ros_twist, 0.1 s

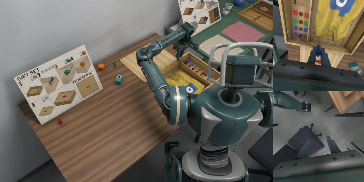R 311 -311 177, 1 -1 -100, 96 27 0, 55. L 529 136 160, 7 6 -100, -64 77 0, 15. Base. Camera -618 383 1172, 64 1 -76, 2 -100 1

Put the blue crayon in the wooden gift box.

right_twist: {linear: {x: 0.000, y: 0.000, z: 0.000}, angular: {x: 0.00, y: 0.00, z: 0.00}}
right_gripper: {position: 0.055}
left_twist: {linear: {x: 0.075, y: -0.151, z: 0.001}, angular: {x: -0.08, y: 0.01, z: 0.06}}
left_gripper: {position: 0.010}
cmd_vel: {linear: {x: 0.000, y: 0.000}, angular: {z: 0.00}}
